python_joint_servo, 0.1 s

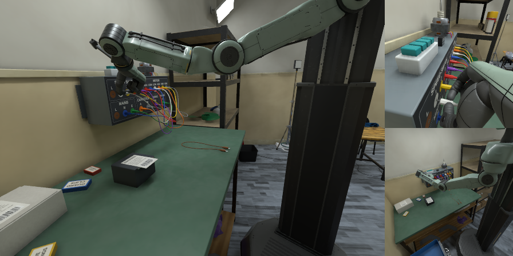R joints 41 60 47 -52 -100 121, 520 -635 1112, 9 -53 -84, -96 -27 7, 0, tips 22 42 128, 25 67 131, 8 54 76, -13 52 67. Torso joints 687. Base. Camera 868 90 1173, -69 -67 -28, -69 73 -3
arm.servo_j([0.717, 1.039, 0.813, -0.906, -1.748, 2.108])
arm.gripper.move(0.000)
arm.move_thumb(0.022, 0.042, 0.128)
arm.move_index(0.025, 0.067, 0.131)
arm.move_middle(0.008, 0.054, 0.076)
arm.move_ring(-0.013, 0.052, 0.067)
torso.move(0.687)
base.move(0.000, 0.000, 0.000)

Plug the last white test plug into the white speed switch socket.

arm.servo_j([0.718, 1.042, 0.804, -0.905, -1.744, 2.111])
arm.move_thumb(0.025, 0.055, 0.122)
arm.move_index(0.028, 0.054, 0.124)
arm.move_ring(-0.013, 0.051, 0.068)
